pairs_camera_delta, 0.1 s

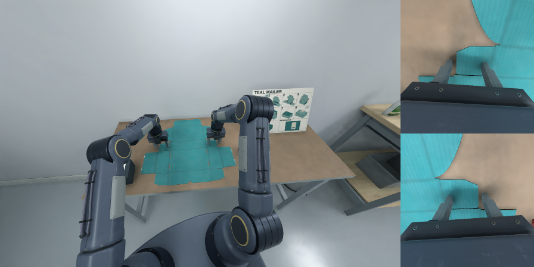R 89 60 886, -6 69 72, 99 -3 11, 60. L -245 84 864, 6 68 73, 99 -11 3, 60. Base. Head -20 46. Camera 699, 0 -69 -73

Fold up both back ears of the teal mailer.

R: position x=-8 y=+3 z=+1 rotation rx=-0.3 ry=-0.2 rz=+0.1 grip=+1 | L: position x=+6 y=+2 z=+3 rotation rx=-0.3 ry=+0.2 rz=-0.2 grip=+1 | base forward=+0 left=+0 turn_left=+0.0
